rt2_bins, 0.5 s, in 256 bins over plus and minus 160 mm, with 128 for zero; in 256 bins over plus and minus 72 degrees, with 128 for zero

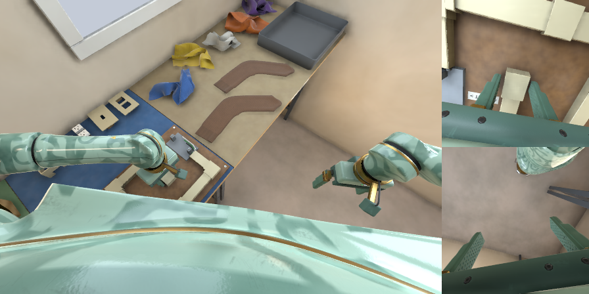R 277 -299 114, -1 0 -100, 0 100 0, 110. L 263 211 36, -1 0 -100, -85 52 0, 48. Base. Camera 92 8 645, 45 6 -89, 14 -99 0

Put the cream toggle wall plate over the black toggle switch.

0 128 128 128 128 128 128 0 154 169 152 128 128 127 57 128 128 128
